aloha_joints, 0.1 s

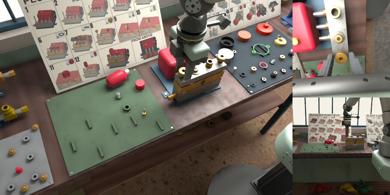R joints 70 19 16 118 -8 44 -47, 280 -355 129, -1 0 -100, 3 100 0, 35. Torso joints 532. Camera 587 5 621, -28 -53 -80, -89 45 1
[1.222, 0.328, 0.287, 2.062, -0.138, 0.776, -0.818, 0.32, 0.532]

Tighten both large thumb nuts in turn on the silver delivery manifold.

[1.222, 0.328, 0.287, 2.063, -0.137, 0.777, -0.817, 0.32, 0.532]
